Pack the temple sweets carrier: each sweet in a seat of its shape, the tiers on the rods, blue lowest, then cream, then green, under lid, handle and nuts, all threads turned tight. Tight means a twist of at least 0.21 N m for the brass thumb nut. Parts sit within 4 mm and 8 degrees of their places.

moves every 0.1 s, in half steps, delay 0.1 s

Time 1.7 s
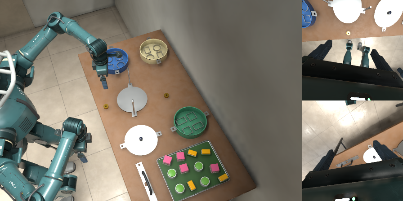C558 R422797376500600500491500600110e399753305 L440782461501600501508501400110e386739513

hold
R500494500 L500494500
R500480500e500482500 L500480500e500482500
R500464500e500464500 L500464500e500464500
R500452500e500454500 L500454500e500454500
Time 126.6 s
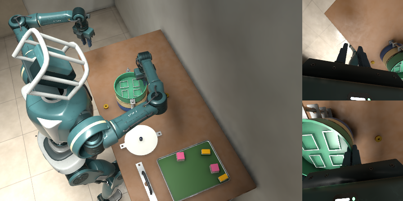C558 R488828486500600500595500530002e502761413 L405805540500600500588500453028e331753525

hold
hold
R498500499500500500526
hold
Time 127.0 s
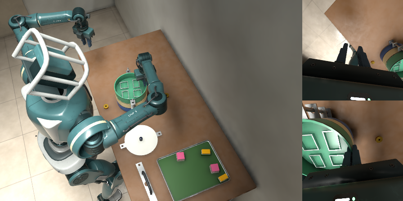C558 R488829486500600500595500531003e502762413 L405805540500600500588500453028e331753525

hold
hold
hold
hold
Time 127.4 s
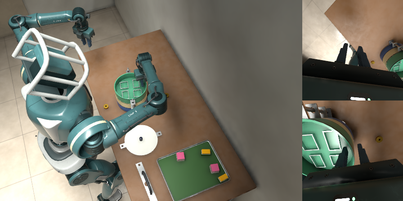C558 R488829486500600500595500530028e502762413 L405805540500600500588500453028e331753525

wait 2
R503480499500500500511
R505458496500498500500
R516436483500494500500e516458479 Le500502500
R527428466500488500500
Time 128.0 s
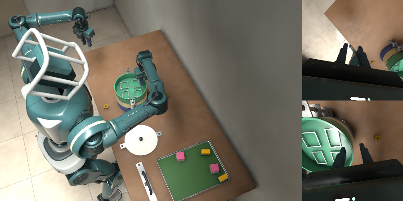C558 R489824485500600500595500531039e503760412 L405805540500600500588500453028e331753525

R545442444500478500500
R558470429500472500500
R567500420500470500500 L500500500
R569518419500468500500
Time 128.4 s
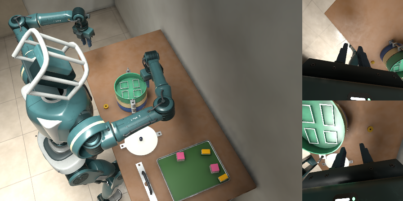C558 R499814473501600500589499546039e509753401 L405805540500600500588500453028e331754525

R569528416499468502500
R569530416499468502500
R569530416498468499500
R569530416498468499500
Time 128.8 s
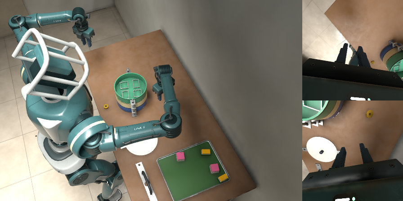C558 R513819455500600501575500566039e516756383 L405805540500600500588500453028e331754525

R566530417500468500500
R568532418500468500500
R569530419500468500500
R569530416500468500500e496502435
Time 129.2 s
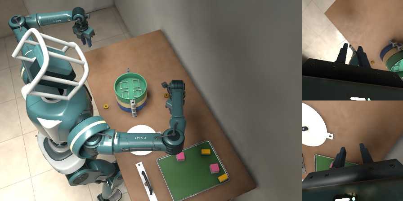C558 R528826438500600501558499581039e517759366 L405805540500600500588500453028e331754525

R569530416500468500500
R568530418500468500500
R568530418498468499500
R569530416498468499500
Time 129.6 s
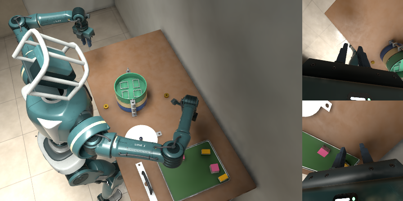C558 R542832421500600501538499593039e516760353 L405805540500600500588500453028e331754525

R568530418500468500500
R568530418500468500500
R567528420501470498500
R563526427501472498500
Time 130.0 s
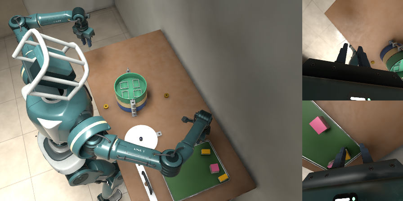C558 R557838404500600501516500599039e514763346 L405805540500600500588500453028e331754525

R548522442500478500500
R531514462498484499500
R515506481
R505502494
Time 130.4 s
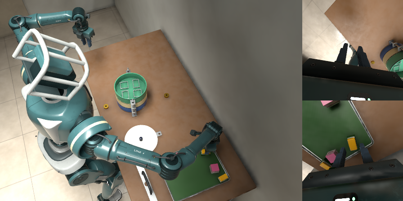C558 R566842393500600501502499600039e513765344 L405805540500600500588500453028e331754525

R502500501500500500500
hold
hold
R499514502
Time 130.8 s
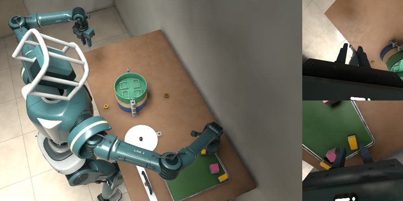C558 R566842393500600501502499600039e513766344 L405805540500600500588500453028e331754525

R499530502
R499542502502498501500
R499542502
R500538500
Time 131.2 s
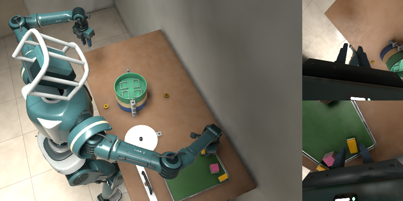C558 R566849393500600501501499600039e513768345 L405805540500600500588500453028e331754525

R499530502e502506513
R500518500
hold
hold
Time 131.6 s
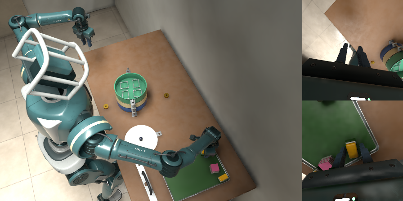C558 R566854393500600501501499600039e514770347 L405805540500600500588500453028e331754525

hold
R500500500500500500486
hold
hold
hold
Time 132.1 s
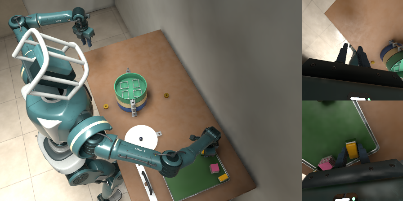C558 R566854393500600501501499600028e514770347 L405805540500600500588500453028e331754525

hold
hold
R496480503500502500500
R488460510500506500500
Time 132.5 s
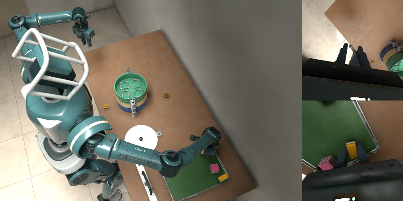C558 R566854393500600501501499600026e514770347 L405805540500600500588500453028e331754525

R468444522501512498500
R449440537500520500500
R434442549500526500500
R423450557500530500500
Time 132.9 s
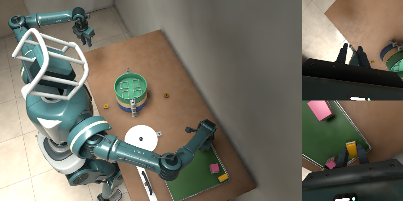C558 R558842399500600502512498599026e513765343 L405805540500600500588500453028e331754525

R417460560499532502500
R416464562499532502500
R415466564499532502500
R415466564500532500500e509484525
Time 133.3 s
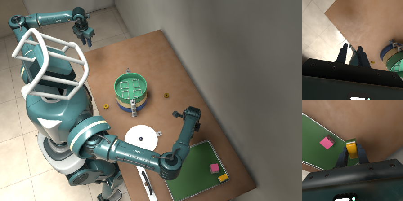C558 R541834411501600501533499594026e513762342 L405805540500600500588500453028e331754525

R415466564500534500500e510484532
R414466561499534502500e512486538
R414468561501534503500e511488544
R414468561501534503500
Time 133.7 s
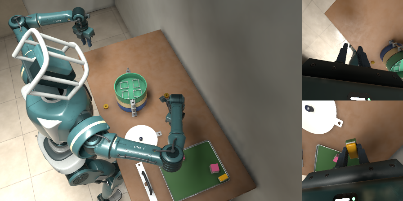C558 R522827424501600501555499584026e515759349 L405805540500600500588500453028e331754525

R415466564500534500500
R415466564500532500500
R415466564500532500500
R416466562499534502500
